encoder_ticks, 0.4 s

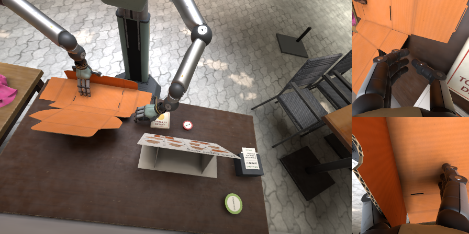R joints 80 32 -108 105 -68 -17 161, 456 -137 13, 5 0 -100, 100 2 5, 126, tips 0 -75 145, 23 74 147, 0 74 147, -23 74 147. L joints 74 41 -102 62 -41 35 36, 637 206 46, 9 -67 -74, -7 74 -67, 5, tips 0 11 144, 23 -11 146, 0 -11 146, -23 -11 146. Torso joints 755. Base. Camera 1052 326 883, -48 9 -87, -12 98 16
2956,2407,816,3242,1270,1851,3875,126,0,-75,145,23,74,147,0,74,147,-23,74,147,2894,2516,889,2756,1586,2451,2456,5,0,11,144,23,-11,146,0,-11,146,-23,-11,146,755,0,0,2048

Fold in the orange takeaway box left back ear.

2949,2391,814,3200,1267,1890,3850,117,0,-75,145,23,70,148,0,71,147,-23,72,148,2869,2390,890,2555,1609,2534,2473,8,0,14,145,23,-12,147,0,-12,147,-23,-12,147,755,0,0,2048
